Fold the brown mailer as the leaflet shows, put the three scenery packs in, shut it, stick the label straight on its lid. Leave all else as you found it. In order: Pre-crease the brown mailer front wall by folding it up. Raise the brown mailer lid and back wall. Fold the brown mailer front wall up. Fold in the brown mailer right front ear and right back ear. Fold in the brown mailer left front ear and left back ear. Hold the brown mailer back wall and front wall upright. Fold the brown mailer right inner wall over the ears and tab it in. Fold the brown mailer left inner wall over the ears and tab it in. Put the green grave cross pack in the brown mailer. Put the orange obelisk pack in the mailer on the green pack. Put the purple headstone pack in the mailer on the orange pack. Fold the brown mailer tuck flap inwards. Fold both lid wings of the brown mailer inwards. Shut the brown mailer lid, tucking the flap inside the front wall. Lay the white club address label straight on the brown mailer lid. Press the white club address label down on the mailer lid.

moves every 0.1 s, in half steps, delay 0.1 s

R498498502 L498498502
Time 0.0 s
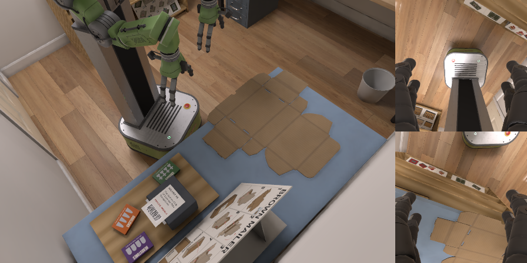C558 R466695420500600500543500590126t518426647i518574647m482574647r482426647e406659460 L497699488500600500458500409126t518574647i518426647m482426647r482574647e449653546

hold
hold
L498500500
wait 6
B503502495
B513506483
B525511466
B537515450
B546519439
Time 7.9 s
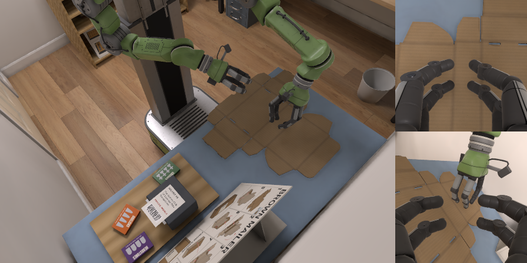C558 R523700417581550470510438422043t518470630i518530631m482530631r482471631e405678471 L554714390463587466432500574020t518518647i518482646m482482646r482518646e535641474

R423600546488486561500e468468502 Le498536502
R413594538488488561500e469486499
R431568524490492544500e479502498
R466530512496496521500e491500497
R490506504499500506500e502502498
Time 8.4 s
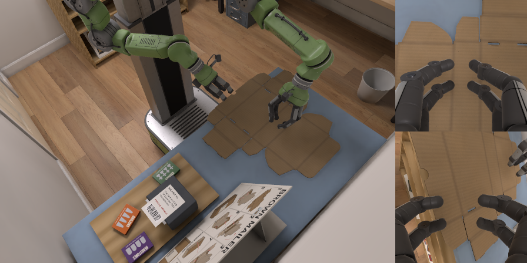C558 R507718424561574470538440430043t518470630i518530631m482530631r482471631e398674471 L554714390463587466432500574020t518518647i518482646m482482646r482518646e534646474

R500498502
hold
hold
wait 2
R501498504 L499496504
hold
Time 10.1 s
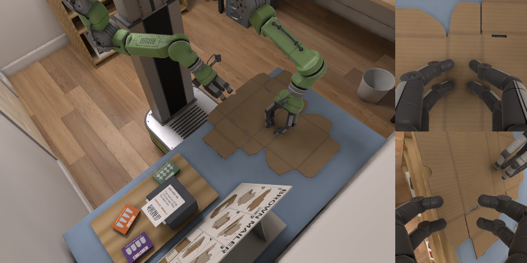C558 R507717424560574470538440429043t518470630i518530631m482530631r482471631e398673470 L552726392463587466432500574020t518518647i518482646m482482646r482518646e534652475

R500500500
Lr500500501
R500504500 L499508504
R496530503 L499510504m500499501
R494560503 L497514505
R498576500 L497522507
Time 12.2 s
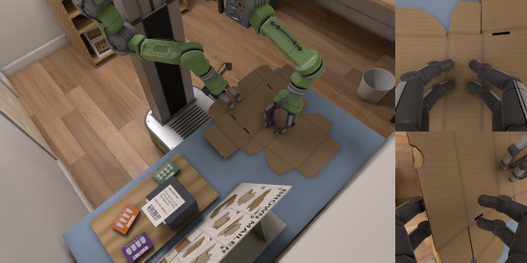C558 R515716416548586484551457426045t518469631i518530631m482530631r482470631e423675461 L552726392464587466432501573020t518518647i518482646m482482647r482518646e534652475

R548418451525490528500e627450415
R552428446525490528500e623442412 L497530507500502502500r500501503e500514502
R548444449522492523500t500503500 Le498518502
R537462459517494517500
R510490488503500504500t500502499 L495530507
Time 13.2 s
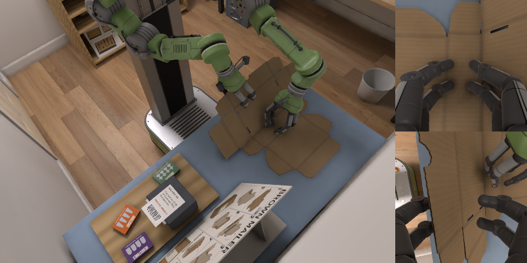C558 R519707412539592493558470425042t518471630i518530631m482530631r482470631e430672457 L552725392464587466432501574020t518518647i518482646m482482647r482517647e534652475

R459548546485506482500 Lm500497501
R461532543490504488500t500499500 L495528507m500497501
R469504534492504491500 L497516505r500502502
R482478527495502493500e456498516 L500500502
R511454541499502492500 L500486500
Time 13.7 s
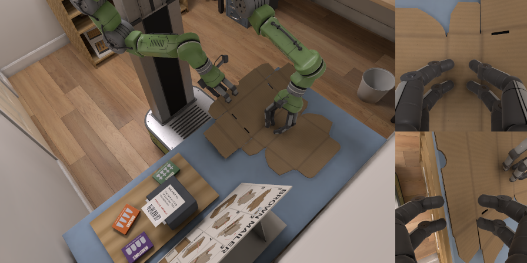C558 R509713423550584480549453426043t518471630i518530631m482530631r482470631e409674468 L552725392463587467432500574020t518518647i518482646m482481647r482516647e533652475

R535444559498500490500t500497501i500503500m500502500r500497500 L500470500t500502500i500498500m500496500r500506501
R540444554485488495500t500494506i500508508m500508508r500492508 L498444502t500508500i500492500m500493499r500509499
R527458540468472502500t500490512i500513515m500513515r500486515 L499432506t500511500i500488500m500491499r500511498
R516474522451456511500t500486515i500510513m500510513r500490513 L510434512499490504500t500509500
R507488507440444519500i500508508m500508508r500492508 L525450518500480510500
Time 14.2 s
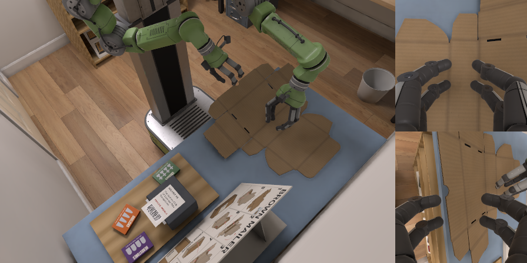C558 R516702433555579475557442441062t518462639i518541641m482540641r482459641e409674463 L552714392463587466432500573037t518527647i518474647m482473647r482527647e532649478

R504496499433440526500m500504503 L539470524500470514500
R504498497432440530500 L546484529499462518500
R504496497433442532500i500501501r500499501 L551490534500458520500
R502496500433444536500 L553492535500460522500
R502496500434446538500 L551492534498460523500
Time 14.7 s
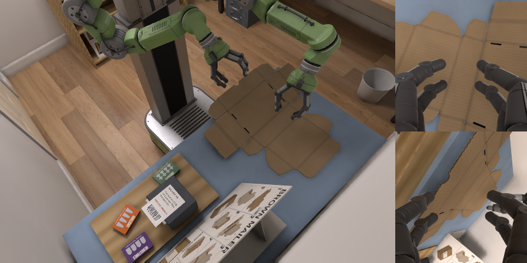C558 R518700432554573458583447516076t518454647i518546646m482546646r482454646e409675460 L564708399464581454414489549044t518530647i518470646m482470647r482530647e536649486

R502498498434448540500 L551494534498460525500
R507504491440452541500 L551492534498460525500
R515512481450460537500e511504496 L553492533499462527500e519512527
R530536464469476522500 L551494534499464527500e521514525
R544560450487492508500 L550494532499464529500
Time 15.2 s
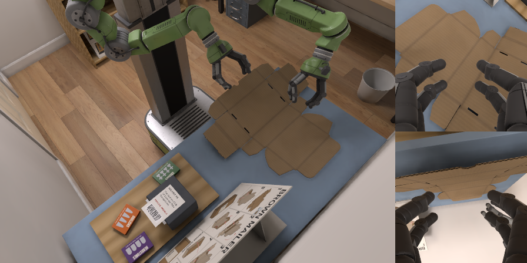C558 R520701428552565444575497566076t518454647i518546647m482546646r482454647e413677459 L577706407465572440407468517044t518530647i518470646m482470647r482530647e540651494

R549576443 L547500526497464529500
R546576447e527508503 L542504519497466529500e521508517
R528566465e518498501 L531510513497466531500e515520514
R513548483 L519512507498466533500
R503534495 L513516502498468533500
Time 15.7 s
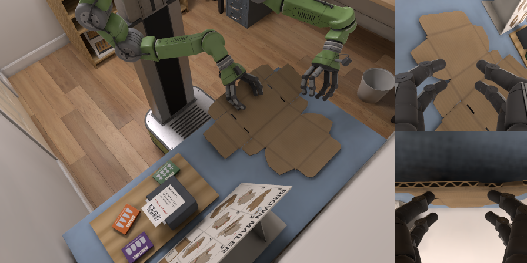C558 R531719416551564443574501568076t518454647i518546647m482546646r482454647e422679460 L589706412467561427418444490044t518530647i518470646m482470647r482530647e545654498

R500528498e504502499 L512516500496470533500e509516507
R500524498e502498500 L514518500496470535500e511522504
R500522498e504496499 L514522500496472537500e511518504
R498522500e502496500 L516520497496472537500e514514502
R496526501 L513518496496474533500
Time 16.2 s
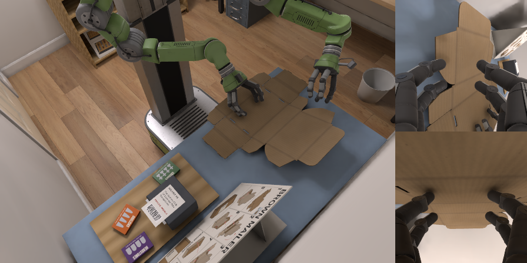C558 R532725416552564443574500567076t518454647i518546646m482546646r482454647e423679460 L593711411470548417446420473044t518530647i518470646m482470647r482530647e547658499

L508512497498484521500
R494526499
Rt501502500 L502502498
Ri500502501 L500502500500500500500
hold
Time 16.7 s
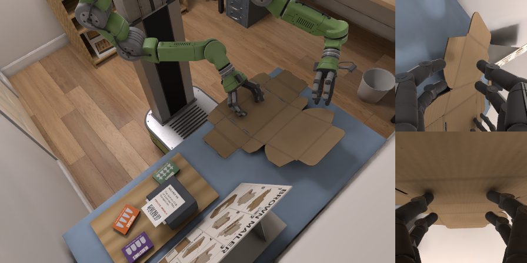C558 R532725416552563443574499567076t518453646i518545646m482546646r482454647e423679460 L594713411473543414459414470044t518530647i518470646m482470647r482530647e549658499

Ri500503501 L500502500
Rt502503500 L500510500
L498518500e502510500
Ri500503501e500506500 L498524498e502516498
Ri500504501 L499522494
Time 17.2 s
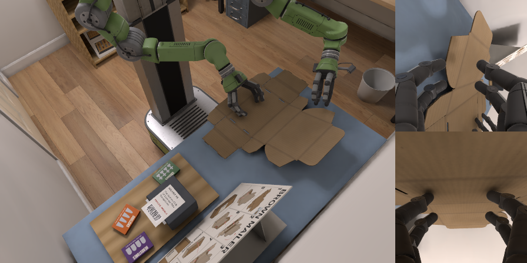C558 R532725416553563443574499567076t518453646i518545646m482546646r482454647e423679460 L594716411473543414459414470044t518530647i518470646m482470647r482530647e549660499

Rt502503501 L494514479
Ri500504502 L490504465
Rt502504501 L487500460
L485496462499502496500
L484486478497508484500
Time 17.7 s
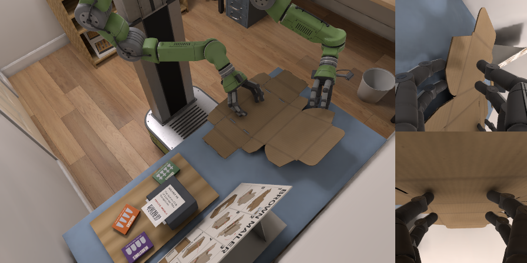C558 R532725416553563443574499567076t518453647i518545647m482546646r482454647e423679460 L592718404473543414459414470044t518530647i518470646m482470647r482530647e549660495

Ri500505501 L485476497496514474500
L485470509493518471500
Rt502504500 L482470513493520469500
L477464522488526457500
Re502502500 L469458532484534446500m500501499e460524529
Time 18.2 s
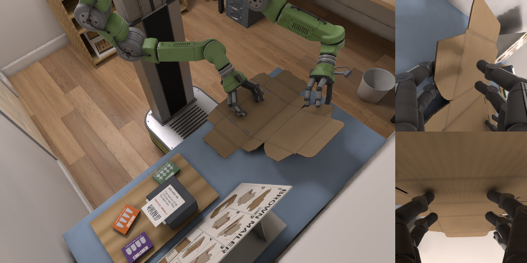C558 R532725416553563443574499568076t518454647i518545647m482546646r482454647e423679460 L587711405471545416435426482044t518530647i518470646m482469647r482530647e542663499

Re502500500 L464460541484540442500e459526532
Ri500505501 L461466545484542442500
L462472549482540444500m500503499
L461478554483540448500
L459486556484538452500m500505499
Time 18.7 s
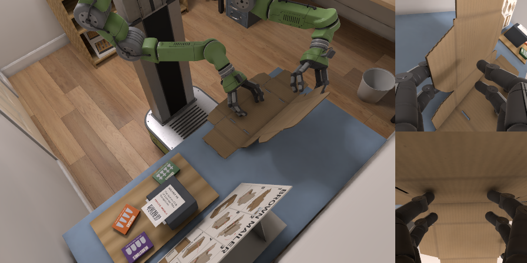C558 R532725416553563443574499568076t518454647i518546647m482546646r482454647e423678460 L577702416468549419407469518044t518530647i518470646m482467647r482530647e531669507

L459492556482536456500
Rt502504499 L459500558483536460500
Ri500506500 L459508558484534464500m500506499
L463516553486530468500
Rt502504500 L466520549487528470500m500507499
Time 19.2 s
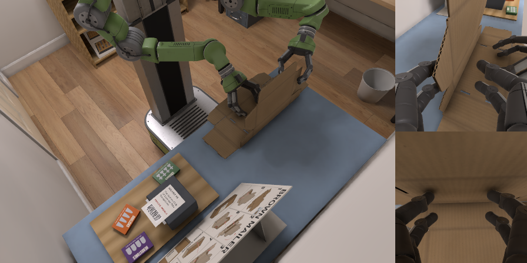C558 R532725416553563443573499568076t519454646i518546646m482546646r482454647e423678460 L566702431463551422413510548044t518530647i518470646m482468647r482530647e520673515

L471522544487526474500
L473526541488524478500
L476528537488520480500m500506499
Rt502503501 L479530532491518481500
L484528523493516483500
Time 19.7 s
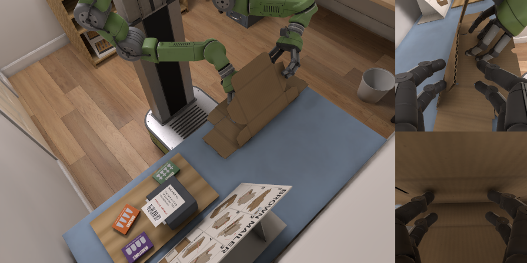C558 R532725416553563443574499568076t519454646i518546646m482546646r482454647e423678460 L558708442459552425430535562044t518530647i518470646m482470647r482530647e513676520

L491522516494512487500
Ri500506501 L502504500500502500500
L513484481509490515500m500504499
L527466459515476526500m500503499
L539458442518468535500m500502499
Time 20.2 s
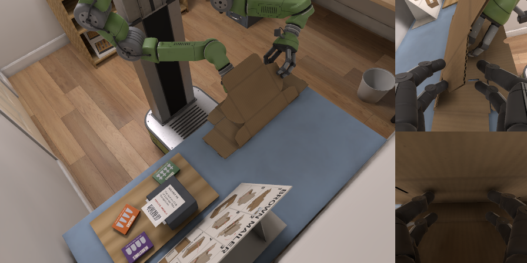C558 R532725416552563443574500568076t519454647i518546646m482546646r482454647e423678460 L558708443458552426431535563044t518530647i518470646m482473646r482530647e515676519

Ri500506501 L547460431519464541500m500501500
L552472426522460545500m500499500
L554486424523458549500
L556496425521456551500m500498500
L555508430521454553500
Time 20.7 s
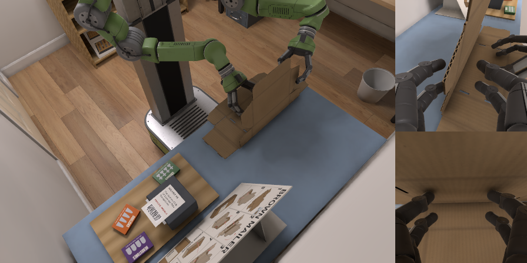C558 R532725416553563443574500568076t519454647i518546646m482546646r482454647e423678460 L570701425463551422408493538044t518530647i518470646m482472646r482530647e528669510

L549516435522456555500m500498501
Rt501503500 L541520446517460552500
R496524501 L536522459514466544500
R494512503 L531522482510472535500
R493496507 L532518507509478527500
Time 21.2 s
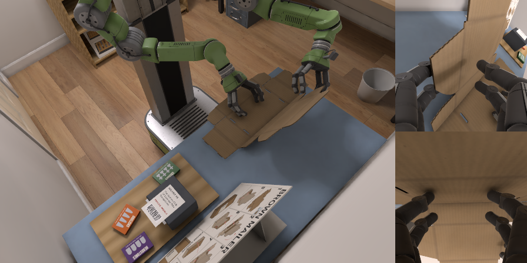C558 R532725416552563443574499568076t518454647i518546647m482546646r482454647e423678460 L582705411468548418415448503044t518530647i518470646m482470647r482530647e538665502

R492480512i500506501 L530512533505486519500
R490464514 L527504552t500503500i500498500m500497500r500502500
R478452524t499498500i500497499 L514494556498516476500t500508500i500492500m500492500r500508500
R465452534502502498500t499502496i500501499m500497499r500503499 L498486549494538444500t500513500i500488500m500487500r500513500
R463462531507506493500t499507491i500495499m500491492r500508492 L491482544492552430500r500511500
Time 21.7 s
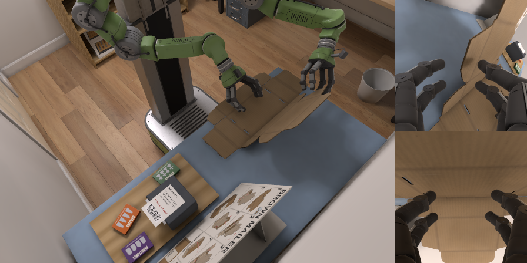C558 R528716421552564443574500567077t519456646i518550647m482546646r482454647e418676460 L588706422468551420411454506058t518537647i518464647m482464647r482536647e539665506

R467476520514512487500t500511486i500491495m500487485r500512486 L491482540492556430500
R473488511523520482500t500511488i500489493m500488486r500512486 L490486536490560433500i500497500
R481494505528524477500i500488487m500497493r500504493 L486490535491562435500
R484498503530526474500i500489488m500497497r500504496 L477492530493560434500
R482500503532526474500t500502503i500494501m500495499r500504499 L466494526495558434500
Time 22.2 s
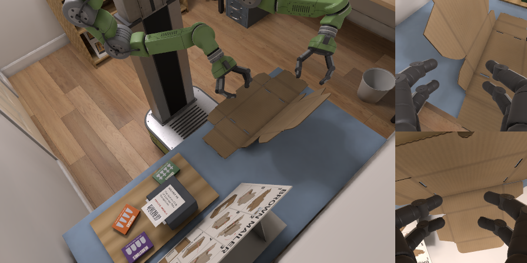C558 R522713424553566447581477553050t519470631i518536637m482532632r482468632e411674460 L585704431465564432414507550070t518543647i518457647m482457647r482543647e537665508

R480498503532528474500t500492508i500500499m500499499r500501499 L449502519500556433500
R478500504530528476500t500496501i500498496m500500499r500500499 L437508511504556432500
R478500504530528476500t500501495i500499493 L430514504508556432500
R480500501531526478500t500505494i500498496 L431516498511558435500
R482502501533526478500t500506497i500495500m500492498r500508497 L435520489514562439500
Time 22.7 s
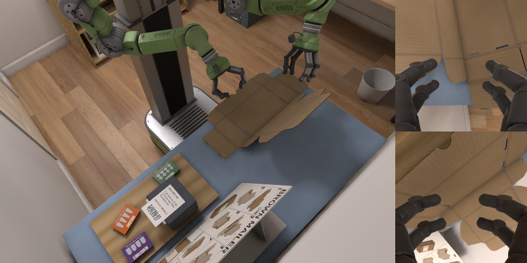C558 R517713425556569454582446518046t519469631i518531631m482530630r482470631e405673462 L570706435483586451474544586070t518543647i518457647m482457647r482543647e521672510

R482502501533528478500t500500499i500499500m500500501r500501500 L444522481518564442500
R480502503533528480500t500499500m500501501r500499501 L454524469521566446500
R480500503531528480500t500499500 L461526460522570450500
R482502503531528480500 L467526453524572453500
R482502501533528480500r500499500 L471530452527568457500
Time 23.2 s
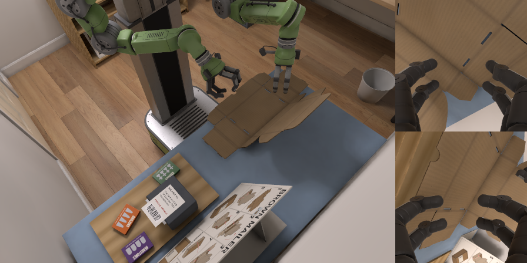C558 R513714425557571460572433484044t519470631i518530631m482530631r482471631e400671464 L560713428502596470540526588070t518543647i518457647m482457647r482543647e514676504

R482502501533528482500 L474546458525556467500
R480502503534528484500 L480562469518542477500
R482502503534530484500 L489554486510524488500
R485504505534530484500 L498538498
R486508502530528485500 L500524502
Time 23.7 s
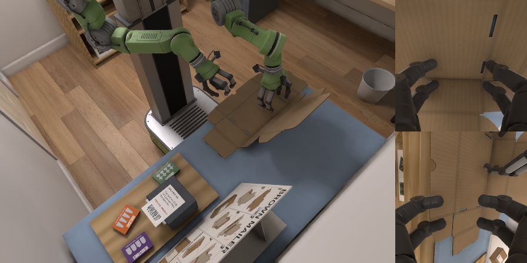C558 R508714425559574467552434446044t519470631i518530631m482530631r482470631e397669468 L556725420515598484574499567070t518543647i518457647m482457647r482543647e513678498

R486518502526524487500 L501520504
R490540502517514491500 L499522504
R494558499508506497500 L499528504
R500544498 L499528504
R502518498 Li500499502
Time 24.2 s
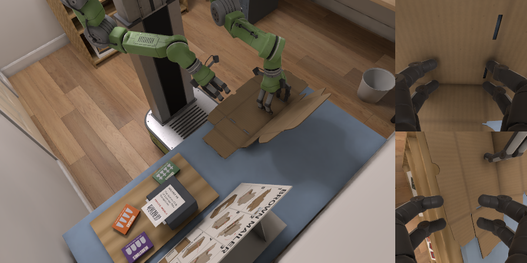C558 R505723426560574470538441429044t519470631i518530631m482530631r482470631e396670470 L556727419515597482574501567070t518544647i518458645m482457647r482543647e513678498

Lt500499500
Li500498503
hold
Lt500498500i500497503
R504500497 Li500497503
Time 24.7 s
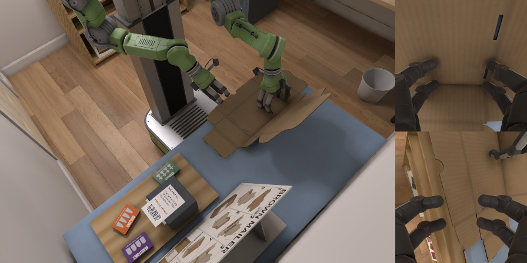C558 R505724426560574470538441429044t519470631i518530631m482530631r482470631e396670471 L556727419514597482574501567070t518544646i518458645m482457647r482543647e513678498

R505500495 Li500497503
hold
Lt500498501
Li500496504
hold
Lt500498500
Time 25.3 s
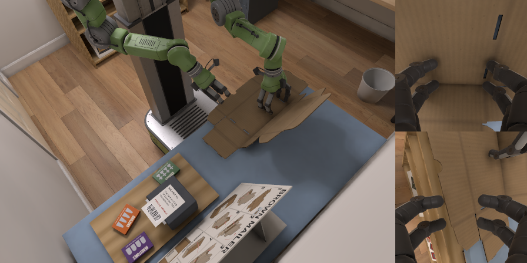C558 R506724426560574470538441429044t519470631i518530631m482530631r482470631e397671470 L556727419514597482574502567070t518544647i518458646m482457647r482543647e513678498

Lt500497500i500495503
hold
Li500494502
hold
hold
R505522495 L499530504
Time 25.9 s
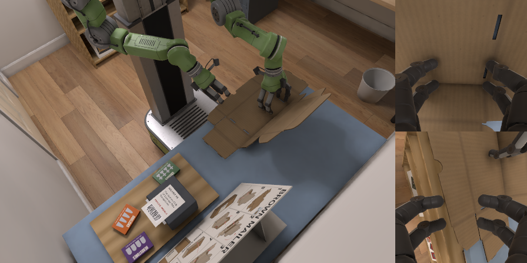C558 R506724426560574470538441429044t519470631i518530631m482530631r482470631e397671471 L556727420513597482574503567069t518543647i518458647m482457647r482543647e513678498

R507540491e510526498 Lt500497499i500494501e493506505
R508550488e510534498 Li500493501e493504505
R510546488
R515530483
R520512476 Lt500498500
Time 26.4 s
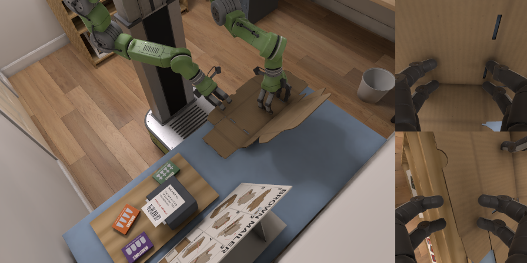C558 R508734423560574470538441429044t519470631i518530631m482530631r482470631e400676470 L556727420513597482574502567070t518543646i518457646m482457647r482543647e513678498

R523502472500500502500
R526498473
R517484481 L499530504
R505470493
R505456495 Lt500498501
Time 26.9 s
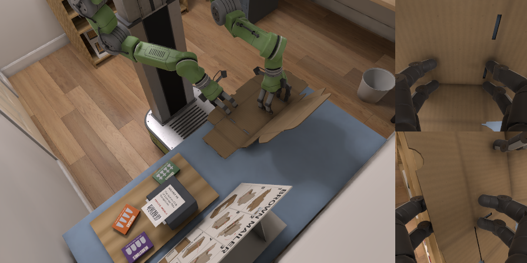C558 R512730418559575470539441429045t519469632i518530631m482530631r482470631e406677469 L556727420513597482574502567070t518542646i518457646m482457647r482543647e513678498

R510450488502498500500 L496530503
R519448478516496497500t500503498 Lt500499501
R525452471528494497500t500505497
R529462469524494498500t500506496 Li500493503
R529472469t500507496
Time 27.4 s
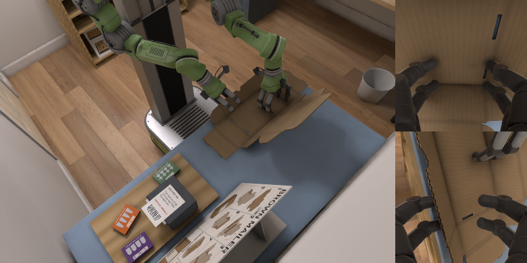C558 R516720414561577482541450424048t519466632i518530631m482530631r482470631e414676467 L556727419514597482574502567070t519543647i518457646m482457647r482543647e513677498

R527486469t500508496
R527494469t500505499i500496499m500496499r500504499
R527502469i500494498m500493498r500508498 Li500492502
R525506471t500500501m500494498
R522508476i500503501m500503501r500503500
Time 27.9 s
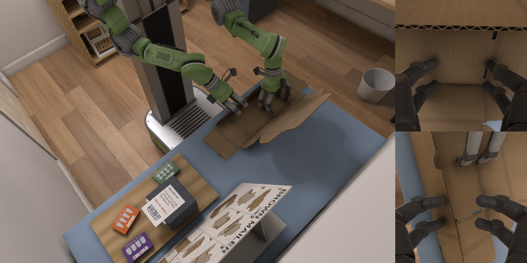C558 R522718407561577483541451423038t519471630i518525629m482525629r482468631e422677462 L556727419514597482574502567069t519543647i518458647m482457647r482543647e513677498

R517512481m500505501r500502500
R512512486r500501500 Lt499499500
R508512490r500502500
R502506500r500503500 Lt499499499
R493500507r500504501 Li500491501
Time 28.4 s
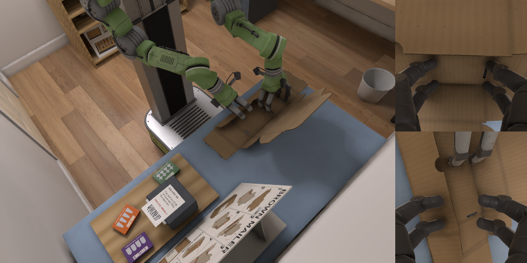C558 R524719405561577483541451423044t519470631i518530631m482530630r482468630e424677461 L556727419513597482574502567069t518543647i518457647m482457647r482543647e513677498

R483496519
R476498526
R471506531
R469506532501498506500 L497530505t500499501
R472482523504492532500
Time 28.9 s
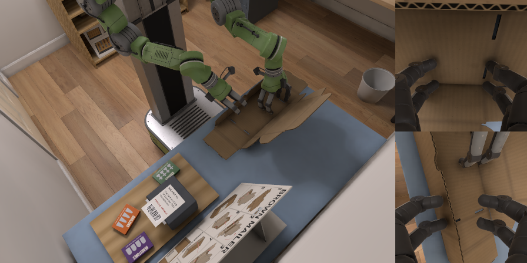C558 R518718412560578483542451423044t519470631i518530631m482530630r482472631e417676466 L556727419513597482574503568070t518542646i518457646m482457647r482543647e513678498

R474454504508486557500r500499500 Lt500500501
R467460453517484562500 Li500492502
R457488404527486550500r500498500
R450514377532490535500
R452530374532492521500
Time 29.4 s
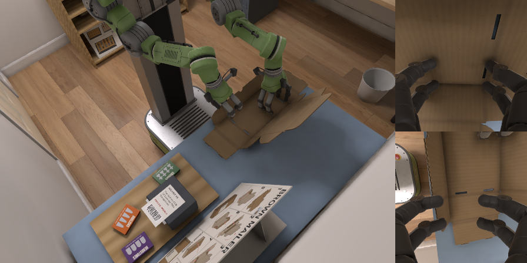C558 R507714399524597504565487425044t519470631i518530631m482530630r482470631e438667448 L556727419514597482574502567070t519542647i518456646m482457647r482543647e513677498

R455548380531494505500
R459556391529496491500 L497530505t499501500
R474540431517498491500
L497528505
Li500491503
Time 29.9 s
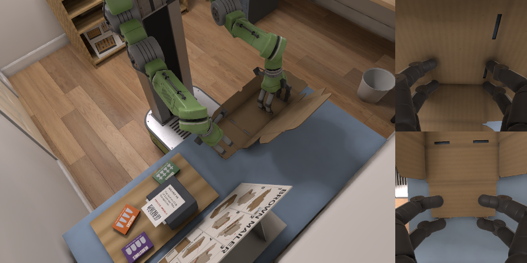C558 R499723378525594524568500427044t519470631i518530631m482530630r482470631e444664429 L556727419513598482574502567070t519543646i518458646m482457647r482543647e513677498

R503500504498502500500 Lt499500501
Rt500499500
Rt500491505i500509505m500509506r500491505
Rt500469509i500533511m500533511r500467511
Rt500447504i500558505m500558505r500442505
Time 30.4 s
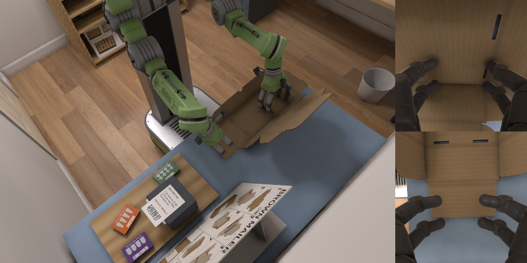C558 R499723378525594523567500426064t519459636i518540637m482540637r482460637e444664430 L556727419513597482574502567069t519543647i518458647m482457647r482543647e513677498

Rt500442492i500560493m500560493r500440493 Li500490501
Rt500461489i500540488r500461488 Lt499500500
Rt500481491i500520489m500520489r500480489
Rt500493496 Li500490501
Lt499501500
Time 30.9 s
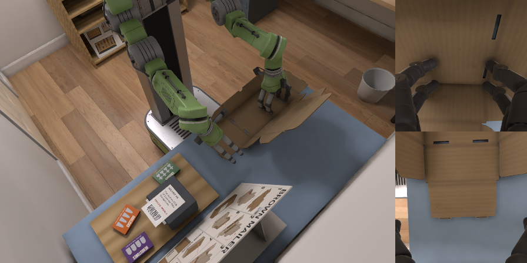C558 R499723378525594523567500426126t519401629i518601630m482601630r482398629e444664430 L556727419513597482574502568070t518543647i518457647m482457647r482543647e513677498

R502504500502500498500
R511510502510498490500
R519518505519498480500 Lt499501500
R524520508522500474500
R526520512522500474500 Li500490502
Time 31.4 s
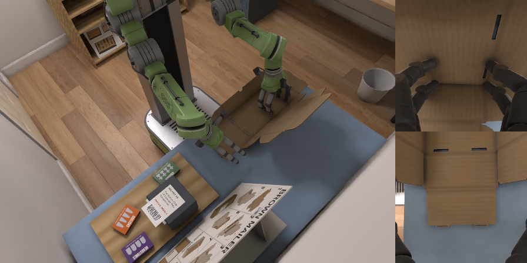C558 R503726380538586534568500426126t519399628i518602629m482601629r482397629e444665426 L556727419513598482574502568070t518543647i518457646m482457647r482543647e513677498

R532516521522500474500
R535514526522500474500 Lt499501500
R538510532521502478500
R536504530515500483500t500503502i500497502m500497502r500503502 Li500489502
R526500520507500493500t500508507i500491506m500490506r500510506 Lt499501500
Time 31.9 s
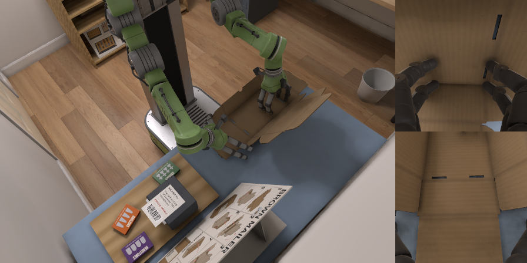C558 R512728388552571548568500427126t519400628i518602629m482600630r482399630e445667424 L556727419513597482574502568070t518543646i518458646m482457647r482543647e513677498

R512498508498500502500t499500500i500499500m500487509r500513508
R503496504493500507500t500498498i500502499m500487508r500512507
R500496502493500507500m500489507r500511507
R500496500493500507500m500489507r500511508 Li500488502
R502494500493500509500m500488507r500512507
